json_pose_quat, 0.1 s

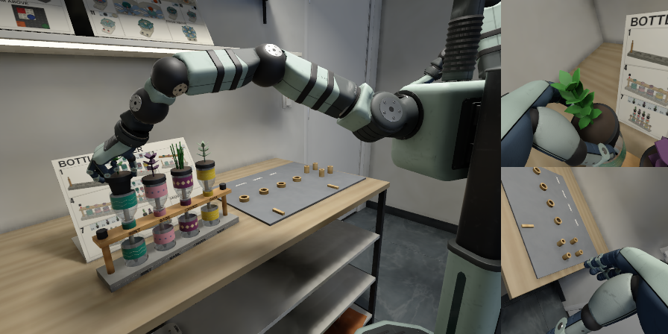R 389 -235 1133, 1 0 -100, 64 76 1, 81, tips 13 -10 103, 18 89 104, 3 90 105, -11 90 102. L 168 830 1052, 45 1 -89, 4 -100 0, 53, tips 13 -8 105, 20 -73 105, 5 -73 105, -8 -36 47. Base. Camera -463 679 1218, 93 -24 -28, -27 -96 -5
{"right": {"position": [0.389, -0.235, 1.133], "rotation": [0.003, 0.343, 0.939, 0.001], "gripper": 0.081, "thumb": [0.013, -0.010, 0.103], "index": [0.018, 0.089, 0.104], "middle": [0.003, 0.090, 0.105], "ring": [-0.011, 0.090, 0.102]}, "left": {"position": [0.168, 0.830, 1.052], "rotation": [0.002, -0.972, -0.018, -0.233], "gripper": 0.053, "thumb": [0.013, -0.008, 0.105], "index": [0.020, -0.073, 0.105], "middle": [0.005, -0.073, 0.105], "ring": [-0.008, -0.036, 0.047]}, "base": [0.000, 0.000, 0.000]}

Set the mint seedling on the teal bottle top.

{"right": {"position": [0.388, -0.235, 1.133]}, "left": {"position": [0.167, 0.830, 1.047], "gripper": 0.038, "thumb": [0.014, -0.020, 0.104], "index": [0.019, -0.068, 0.105], "middle": [0.005, -0.066, 0.104]}}
